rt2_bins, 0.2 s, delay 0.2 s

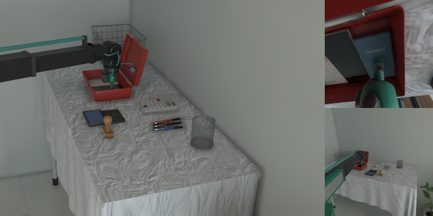R 456 868 21, 0 0 -100, 70 -71 0, 40. Camera 1355 -732 815, -35 84 -43, 92 40 4

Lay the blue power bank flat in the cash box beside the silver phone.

0 127 127 154 128 128 128 0
